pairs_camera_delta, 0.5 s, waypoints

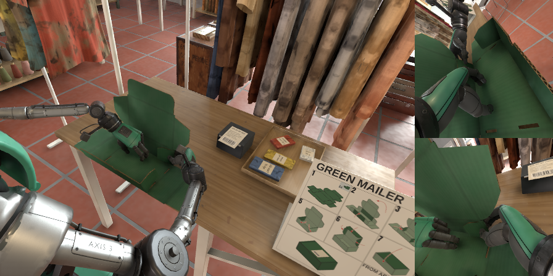R -139 72 916, -80 7 60, 49 -52 70, 0, tips 15 44 120, 23 60 124, 5 59 123, -10 42 58, -22 41 53. L -283 65 946, 2 63 78, -92 -29 25, 57, tips 13 -10 124, 22 -82 125, 6 -82 125, -9 -41 65, -21 -40 58. Base. Camera 714, 7 -75 -66

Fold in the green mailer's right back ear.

R: position x=-5 y=-3 z=+5 rotation rx=-0.1 ry=-0.1 rz=+0.0 thumb thumb_x=+5 thumb_y=+22 thumb_z=-11 index index_x=-2 index_y=-14 index_z=-5 middle middle_x=+0 middle_y=-10 middle_z=-4 ring ring_x=+0 ring_y=+0 ring_z=-1 little little_x=+1 little_y=+1 little_z=-2 | L: position x=-6 y=+11 z=+9 rotation rx=-0.7 ry=+0.0 rz=+0.3 grip=-1 thumb thumb_x=+2 thumb_y=-1 thumb_z=+1 index index_x=+1 index_y=-1 index_z=+0 middle middle_x=+0 middle_y=+0 middle_z=+0 ring ring_x=+0 ring_y=+0 ring_z=+0 little little_x=+0 little_y=+0 little_z=+0 | base forward=+0 left=+0 turn_left=+0.0
